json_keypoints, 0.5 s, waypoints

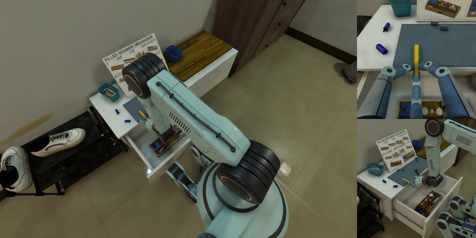R 517 36 266, 84 -1 -55, -28 -86 -42, 10, tips 0 -13 147, 11 6 147, -11 6 147. Base. Camera 71 167 1048, 34 -32 -89, -68 -73 0
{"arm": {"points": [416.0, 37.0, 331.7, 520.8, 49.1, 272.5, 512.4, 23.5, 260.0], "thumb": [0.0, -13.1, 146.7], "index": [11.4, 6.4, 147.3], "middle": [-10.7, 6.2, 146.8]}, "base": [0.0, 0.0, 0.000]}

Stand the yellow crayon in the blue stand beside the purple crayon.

{"arm": {"points": [417.1, 38.4, 346.5, 518.8, 44.7, 282.4, 512.7, 27.6, 274.2], "thumb": [0.0, -6.5, 143.5], "index": [1.3, 1.0, 142.0], "middle": [-4.3, 2.6, 142.6]}, "base": [-0.1, 0.1, 0.000]}
